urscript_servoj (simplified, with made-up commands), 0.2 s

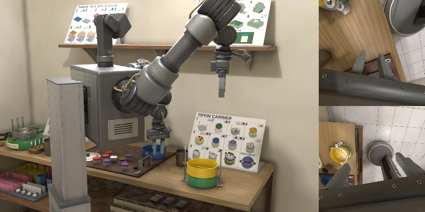R joints 151 34 -121 118 -74 46 -154, 414 -264 515, 0 1 -100, -64 -77 0, 110. L joints 97 28 -124 125 -61 -12 87, 399 212 142, 0 0 -100, -100 10 0, 30. Torso joints 812. Camera -431 -1314 715, 47 86 -19, 88 -48 0
right: servoj([2.6418, 0.6011, -2.1134, 2.0576, -1.2980, 0.8103, -2.6855])
right: rq_move(0)
left: servoj([1.6935, 0.4880, -2.1626, 2.1866, -1.0633, -0.2049, 1.5152])
left: rq_move(186)
set_torso([0.812])

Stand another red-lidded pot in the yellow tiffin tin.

right: servoj([2.6370, 0.6021, -2.1117, 2.0644, -1.2937, 0.8038, -2.6773])
left: servoj([1.6619, 0.6677, -2.1737, 2.2438, -1.0851, -0.2699, 1.3984])
left: rq_move(179)
set_torso([0.815])
